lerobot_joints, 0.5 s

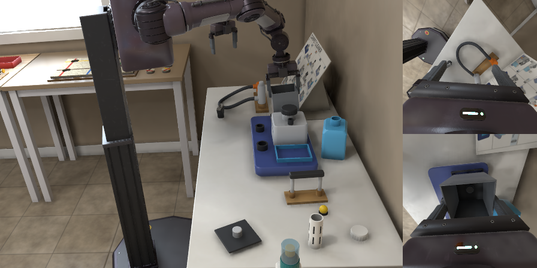R joints 94 -5 -125 59 -64 16 82, 564 -11 179, 5 -10 -99, 96 -26 8, 100. L joints 126 70 -137 111 -74 6 -124, 422 373 269, 1 0 -100, 94 34 1, 110. Torso joints 870. Base. Camera -12 -1463 872, 14 86 -49, 98 -20 -8
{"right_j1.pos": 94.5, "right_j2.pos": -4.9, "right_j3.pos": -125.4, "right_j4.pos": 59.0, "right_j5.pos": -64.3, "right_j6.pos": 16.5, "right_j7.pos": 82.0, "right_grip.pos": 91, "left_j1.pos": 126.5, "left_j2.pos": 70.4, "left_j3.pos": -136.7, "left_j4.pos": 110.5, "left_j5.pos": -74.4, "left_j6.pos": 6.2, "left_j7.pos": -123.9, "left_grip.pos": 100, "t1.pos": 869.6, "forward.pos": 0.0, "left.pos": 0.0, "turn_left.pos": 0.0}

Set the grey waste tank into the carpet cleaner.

{"right_j1.pos": 92.9, "right_j2.pos": -5.6, "right_j3.pos": -125.7, "right_j4.pos": 57.8, "right_j5.pos": -63.5, "right_j6.pos": 16.1, "right_j7.pos": 81.7, "right_grip.pos": 86, "left_j1.pos": 126.5, "left_j2.pos": 70.5, "left_j3.pos": -136.7, "left_j4.pos": 110.6, "left_j5.pos": -74.4, "left_j6.pos": 6.2, "left_j7.pos": -123.9, "left_grip.pos": 100, "t1.pos": 869.6, "forward.pos": 0.0, "left.pos": 0.1, "turn_left.pos": 0.0}
